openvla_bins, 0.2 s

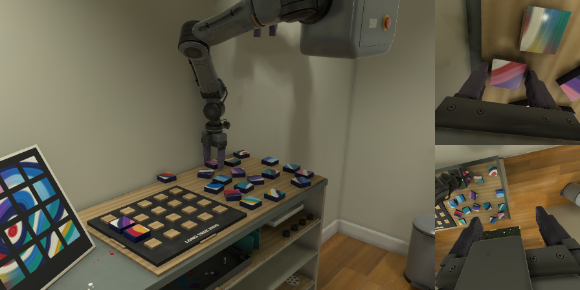R 186 -435 1586, -1 95 31, 66 -22 71, 94. L -14 67 1586, -1 95 31, 71 22 -67, 64. Base. Camera 577, 1 -95 -31

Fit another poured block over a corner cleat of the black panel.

128 128 128 128 128 128 255 128 129 129 128 128 127 109 128 128 128
